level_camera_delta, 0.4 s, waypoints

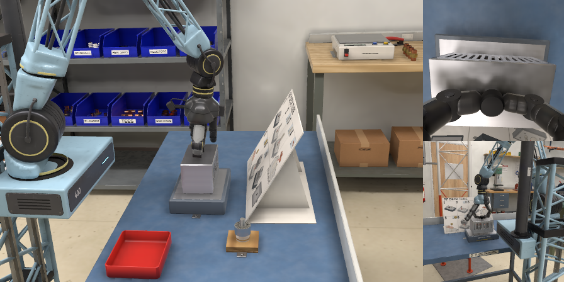R -59 572 1403, -11 99 3, 11 -2 99, 21, tips 0 -25 157, 30 110 169, 0 19 160, -30 110 169. Camera 1520, -1 36 93, 100 4 0

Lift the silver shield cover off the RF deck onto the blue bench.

R501438500500500500485t500521489i500499501m500466478r500499501
